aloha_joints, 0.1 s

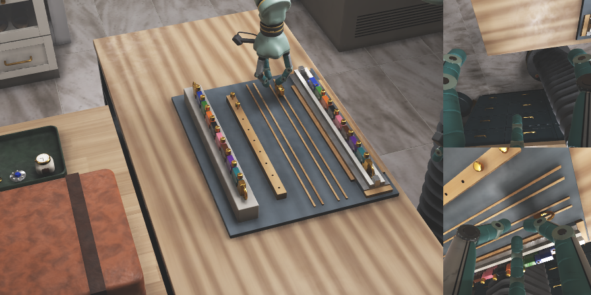R joints 92 79 -95 96 -121 104 -24, 419 -515 982, 1 4 -100, -99 -14 -1, 22, tips 0 -19 146, 16 9 146, -17 9 147. L joints 112 30 -92 87 -115 124 -75, 520 152 1175, 0 0 -100, 0 -100 0, 142, tips 0 82 147, 71 -41 147, -71 -41 147. Torso joints 410. Base. Camera 1487 592 2136, -46 -57 -67, -77 64 -2
[1.948, 0.520, -1.598, 1.522, -2.009, 2.168, -1.303, 1.00, 0.000, 0.082, 0.147, 0.071, -0.041, 0.147, -0.071, -0.041, 0.147, 1.603, 1.386, -1.653, 1.669, -2.107, 1.810, -0.425, 0.15, 0.000, -0.019, 0.146, 0.016, 0.009, 0.146, -0.017, 0.009, 0.147, 0.410, 0.000, 0.000, 0.000]

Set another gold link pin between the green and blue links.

[1.945, 0.522, -1.596, 1.525, -2.009, 2.166, -1.300, 1.00, 0.000, 0.082, 0.147, 0.071, -0.041, 0.147, -0.071, -0.041, 0.147, 1.585, 1.207, -1.692, 1.378, -2.089, 1.757, -0.512, 0.15, 0.000, -0.019, 0.146, 0.016, 0.009, 0.146, -0.017, 0.009, 0.147, 0.411, 0.000, 0.000, 0.000]
